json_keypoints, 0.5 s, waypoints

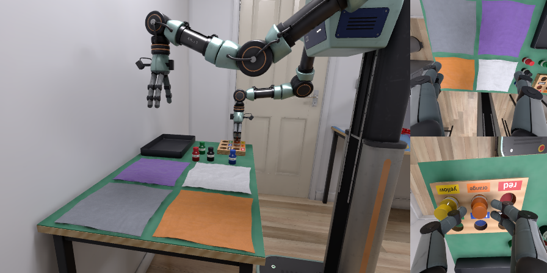R 365 -397 75, 0 0 -100, 0 100 0, 43, tips 0 -31 146, 12 30 147, -12 29 147. L 613 125 315, 0 0 -100, 0 -100 0, 126, tips 0 75 145, 12 -74 147, -12 -74 147. Base. Camera 341 850 386, 16 -96 -24, -98 -17 2
{"right": {"points": [365.4, -397.2, 195.1, 364.8, -428.8, 75.2, 365.1, -365.9, 75.1], "thumb": [0.0, -30.5, 145.8], "index": [11.5, 29.6, 146.5], "middle": [-11.5, 29.5, 146.7]}, "left": {"points": [613.4, 125.0, 434.6, 613.2, 52.2, 314.5, 613.0, 198.3, 314.7], "thumb": [0.0, 75.1, 145.4], "index": [11.5, -74.1, 146.5], "middle": [-11.5, -74.1, 146.5]}, "base": [0.0, 0.0, 0.000]}

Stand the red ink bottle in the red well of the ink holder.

{"right": {"points": [365.6, -395.8, 221.4, 365.0, -427.5, 101.4, 365.3, -364.5, 101.3], "thumb": [0.0, -30.6, 145.8], "index": [11.5, 29.8, 146.4], "middle": [-11.5, 29.6, 146.6]}, "left": {"points": [613.2, 125.0, 434.6, 613.1, 52.1, 314.5, 612.9, 198.2, 314.8]}}
